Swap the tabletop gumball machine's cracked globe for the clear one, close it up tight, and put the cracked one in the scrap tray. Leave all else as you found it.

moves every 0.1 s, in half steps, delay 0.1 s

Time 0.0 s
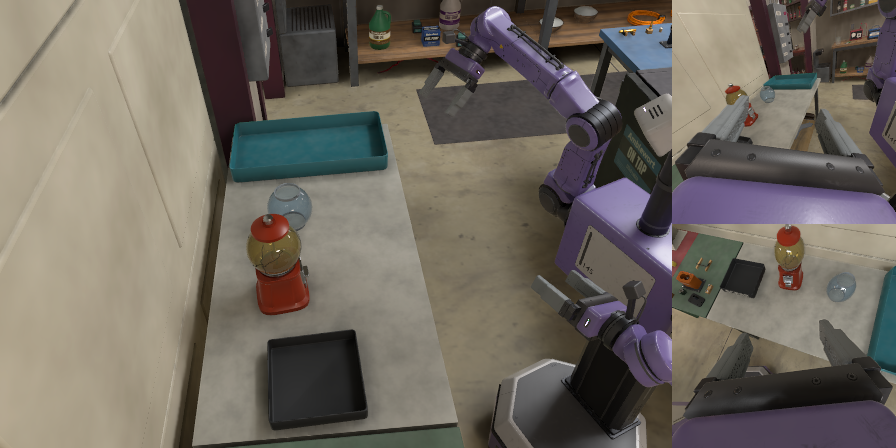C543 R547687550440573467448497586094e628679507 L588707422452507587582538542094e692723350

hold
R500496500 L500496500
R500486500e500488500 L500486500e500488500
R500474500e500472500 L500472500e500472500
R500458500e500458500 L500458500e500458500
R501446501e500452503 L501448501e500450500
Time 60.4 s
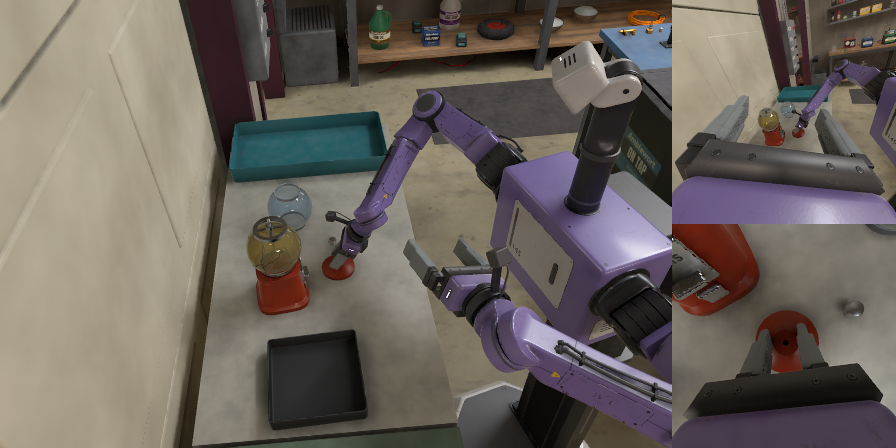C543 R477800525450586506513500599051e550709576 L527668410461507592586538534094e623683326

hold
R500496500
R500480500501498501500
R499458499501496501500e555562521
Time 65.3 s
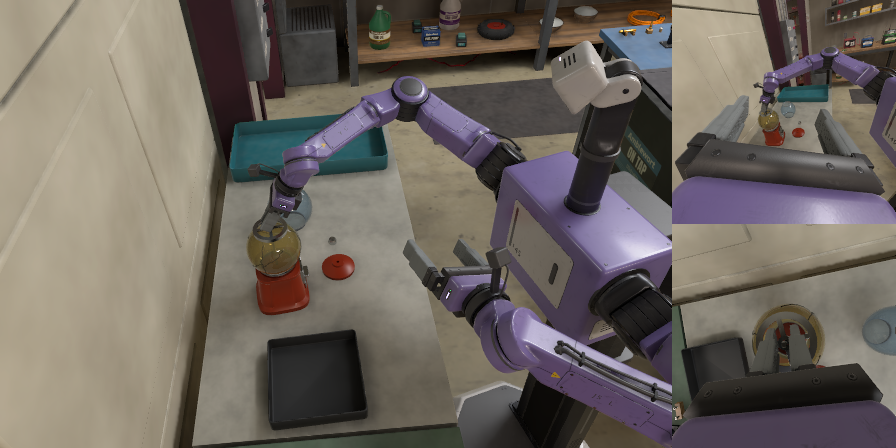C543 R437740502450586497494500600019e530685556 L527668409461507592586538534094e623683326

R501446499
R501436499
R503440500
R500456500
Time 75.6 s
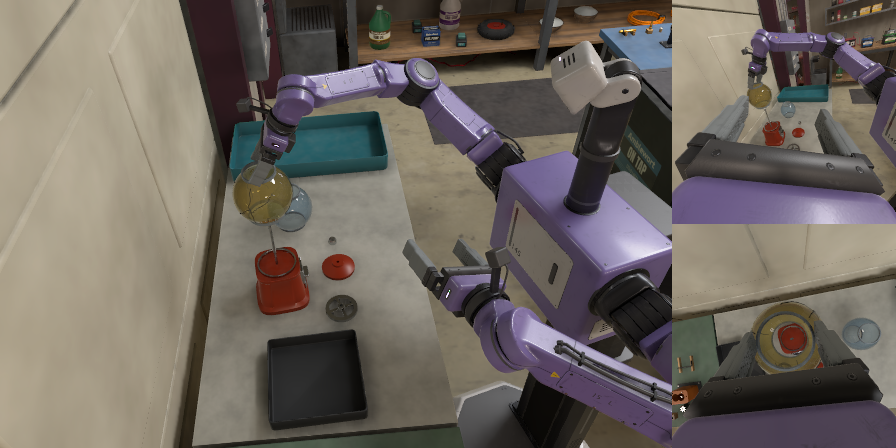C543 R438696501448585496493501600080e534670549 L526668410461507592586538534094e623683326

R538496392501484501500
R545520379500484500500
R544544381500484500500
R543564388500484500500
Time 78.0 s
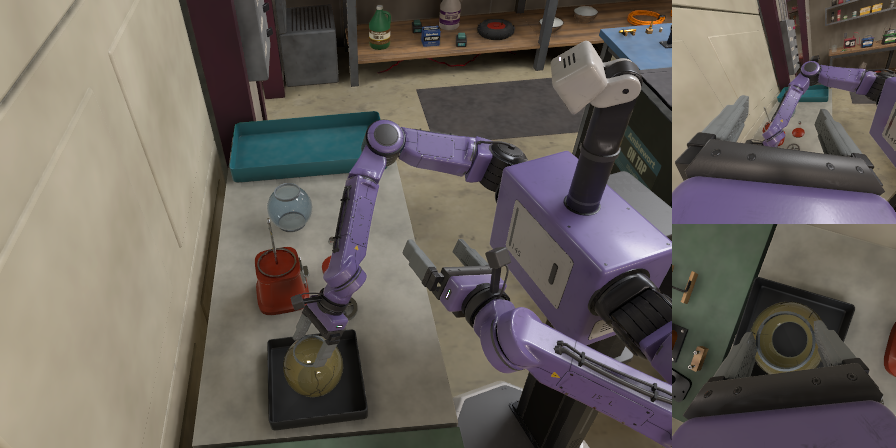C543 R463774430456585471444500583080e512692518 L527668409461507592586538534094e623683326

hold
hold
R500502500500500500514
hold
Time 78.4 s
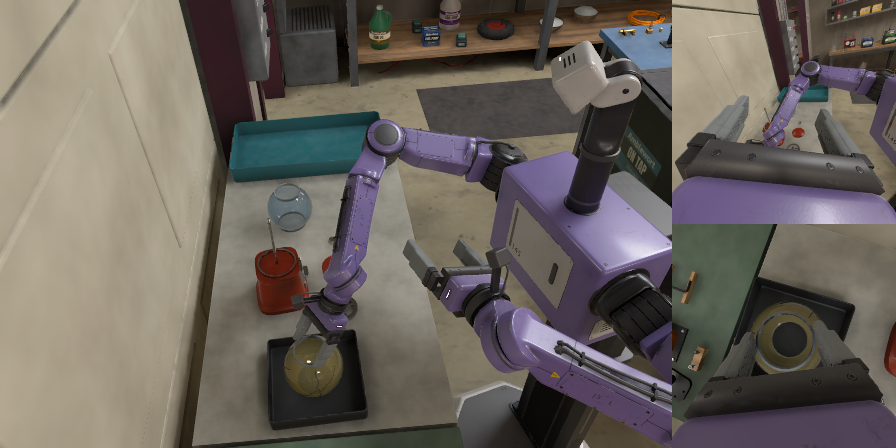C543 R464774430456585471444500583080e512692518 L527668409461507592586538534094e623683326

hold
R499500501
R499496501
R499478501500508500500
R497458509500516500500
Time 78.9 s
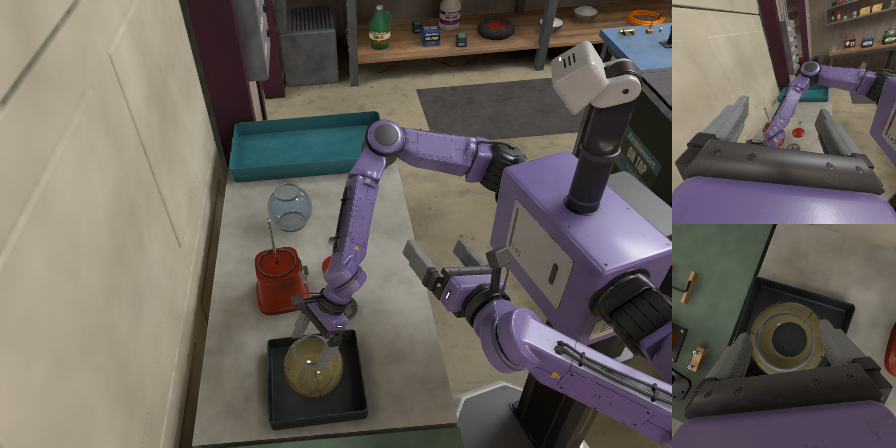C543 R463774430456585471444500583094e512692518 L527668409461507592586538534094e623683326

R491454547500522500500
R484464591501522501500
R479478625501524501500
R478484637500524500500
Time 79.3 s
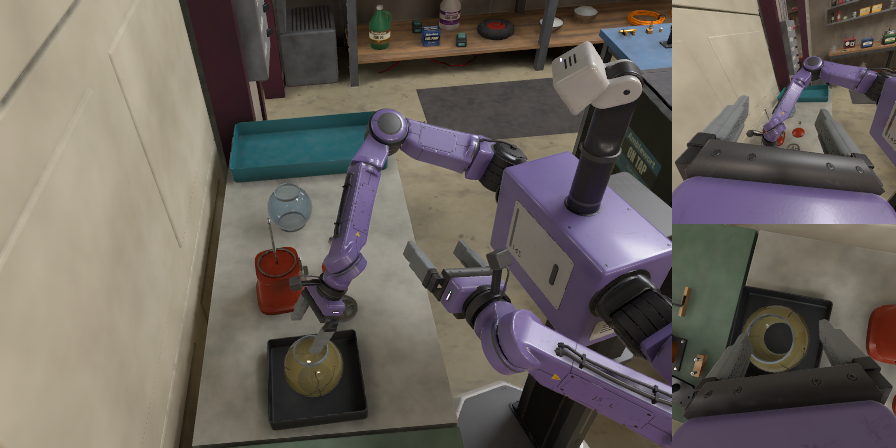C543 R462766440452585477455499589094e514688523 L527668409461507592586538534094e623683326

R476490639500524500500
R478492637500524500500
R479494636501524501500
R479496636501524501500
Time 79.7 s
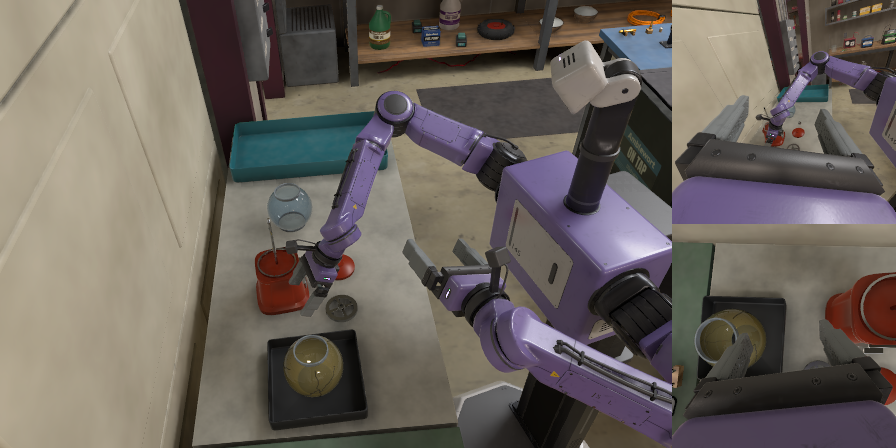C543 R457764465449584484469500595094e520687541 L526668410461507592586538534094e623683326

R478498637501524501500
R476500639501524501500
R478502637501524501500
R478502637501524501500
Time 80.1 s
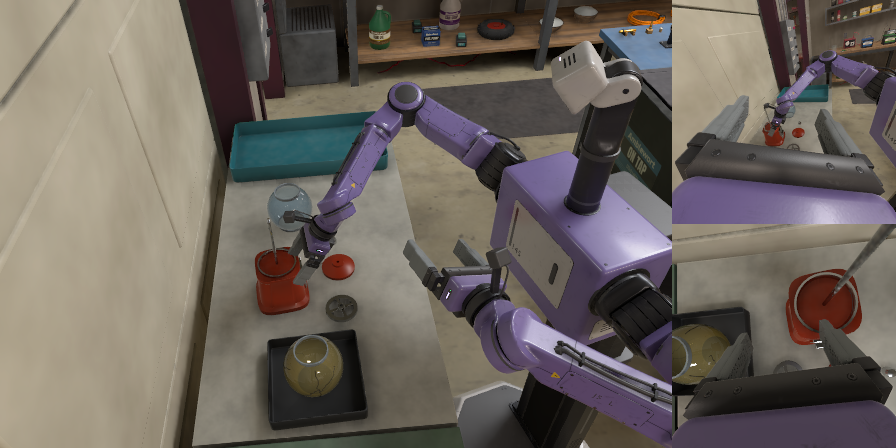C543 R453764489446584492484499599094e529690556 L527668410461507592586538534094e623683326

R478500637500524500500
R478498637500524500500
R479500639501524501500
R479500639501524501500
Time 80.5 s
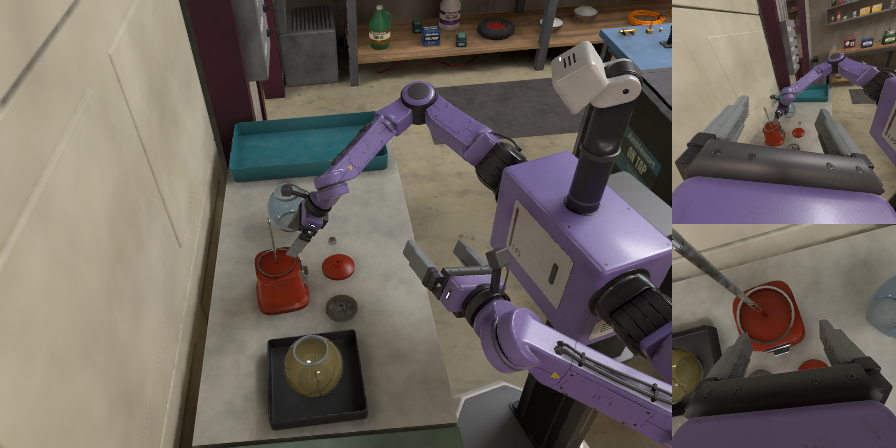C543 R450764514445584499498500600094e539696568 L527668409461507592586538534094e623683326

R478500637501524501500
R478500637501524501500
R479502636501524501500
R480504637501524501500
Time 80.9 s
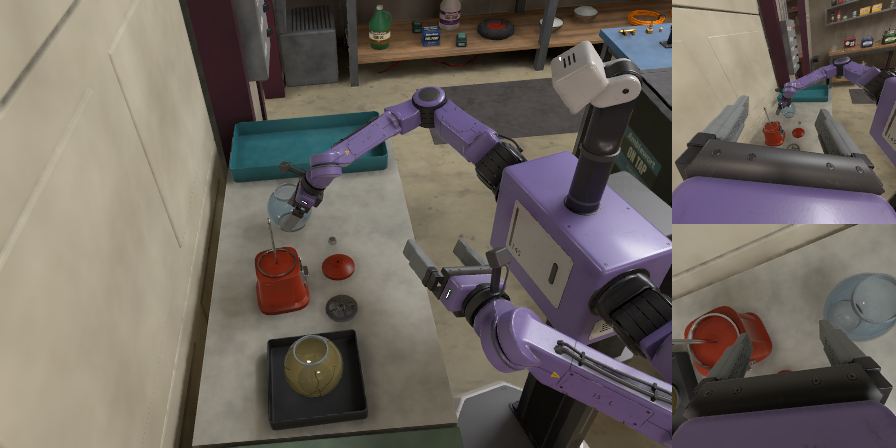C543 R446764539445583508513500599094e548704575 L527668410461507592586538534094e623683326

R479508636501524501500
R480508635501524501500
R482510622501524501500
R486510603501524501500
